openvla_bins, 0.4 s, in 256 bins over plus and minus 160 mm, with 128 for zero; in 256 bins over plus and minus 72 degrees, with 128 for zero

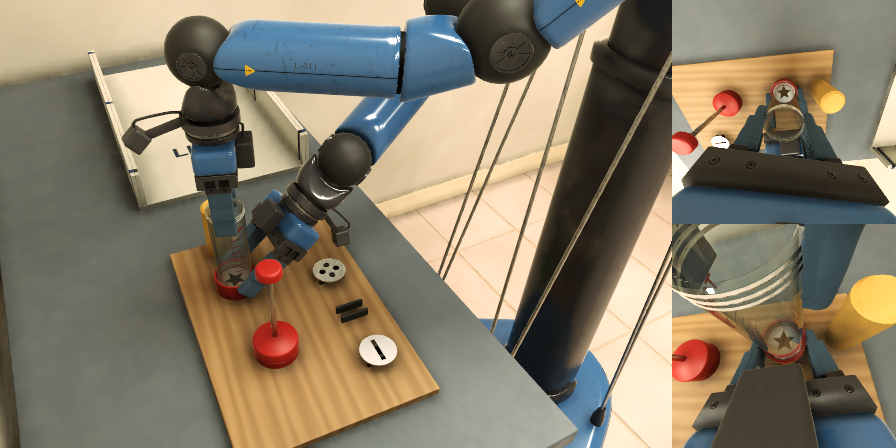R -138 71 856, -67 72 16, -46 -57 68, 59. L -146 -14 777, 0 77 64, -14 -64 76, 49. Base. Camera 642, 1 -76 -65

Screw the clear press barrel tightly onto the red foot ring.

128 128 128 128 128 128 130 128 128 128 128 127 127 168 128 128 128
